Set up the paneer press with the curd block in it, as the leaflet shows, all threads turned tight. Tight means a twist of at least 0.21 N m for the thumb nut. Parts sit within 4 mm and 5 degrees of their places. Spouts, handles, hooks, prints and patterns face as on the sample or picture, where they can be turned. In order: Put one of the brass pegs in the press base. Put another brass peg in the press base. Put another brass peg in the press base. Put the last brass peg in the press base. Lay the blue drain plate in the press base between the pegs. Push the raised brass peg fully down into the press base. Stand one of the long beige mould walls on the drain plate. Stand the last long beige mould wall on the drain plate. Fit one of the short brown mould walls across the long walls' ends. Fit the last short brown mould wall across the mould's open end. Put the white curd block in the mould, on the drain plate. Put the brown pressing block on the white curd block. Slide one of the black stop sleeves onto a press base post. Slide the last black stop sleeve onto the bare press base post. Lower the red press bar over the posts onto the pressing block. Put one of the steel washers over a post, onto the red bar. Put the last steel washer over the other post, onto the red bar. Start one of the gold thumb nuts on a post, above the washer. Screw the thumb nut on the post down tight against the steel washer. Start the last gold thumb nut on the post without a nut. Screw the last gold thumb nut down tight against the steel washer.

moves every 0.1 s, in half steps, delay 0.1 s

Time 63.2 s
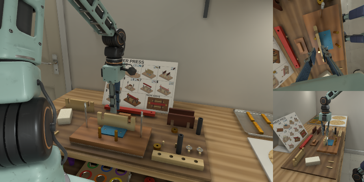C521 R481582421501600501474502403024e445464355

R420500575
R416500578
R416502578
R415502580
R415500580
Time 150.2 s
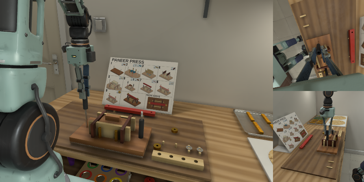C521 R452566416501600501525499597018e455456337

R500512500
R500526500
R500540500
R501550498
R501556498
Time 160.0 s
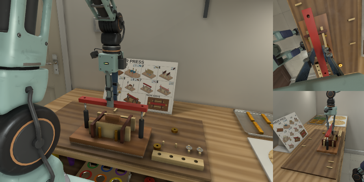C521 R481570409500600500526499597029e461456334

R500508500
R499508502
R499508502
R500508500
R500508500
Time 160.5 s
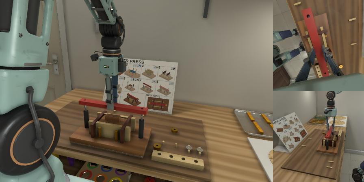C521 R481572409500600501526499597029e462456335

R500508500
R500510500
R500510500
hold
hold
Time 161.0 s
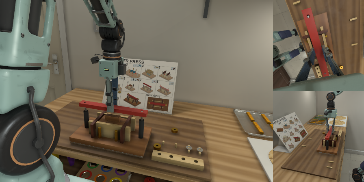C521 R481575409500600501526499597029e463457337

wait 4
R501500498
R503500499
R503502499
R501504498
R501506498
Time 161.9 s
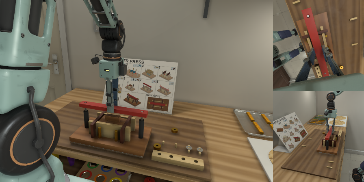C521 R481575409500600501526499597029e463457337

R500506500
R502506501
R500508500
R500500500500500500500
hold
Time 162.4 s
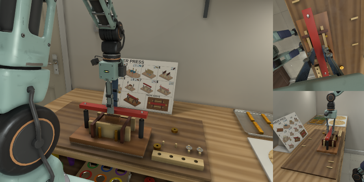C521 R481576409500600501526499597029e463457337

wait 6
R499502502
hold
R498502499
R499502497
hold
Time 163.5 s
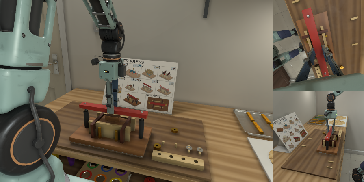C521 R481576408500600501526499597029e463457337

R503500499
R504502500
hold
R504502502
hold
R503502504
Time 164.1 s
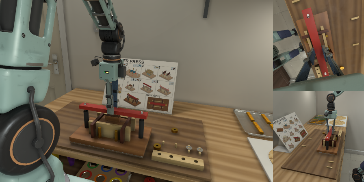C521 R481577408500600501526499597029e463457338

R501502503
R500500500
R498500499
R499502497
hold
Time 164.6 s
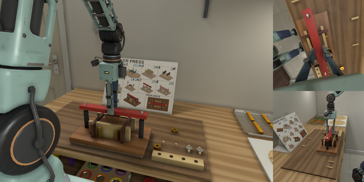C521 R481577409500600501526499596029e463457338

R502502501
hold
hold
hold
hold
R501504498
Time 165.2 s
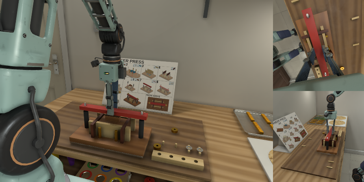C521 R481578409500600501526499596029e463457338

R501508498
R502508501
R502508501
R501508498
R501508498
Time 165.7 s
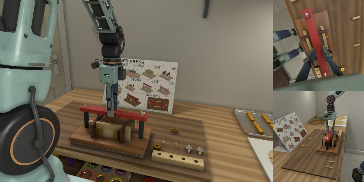C521 R481580409500600501526499597029e464458339

hold
hold
R502502501500500500513
R502500501
hold
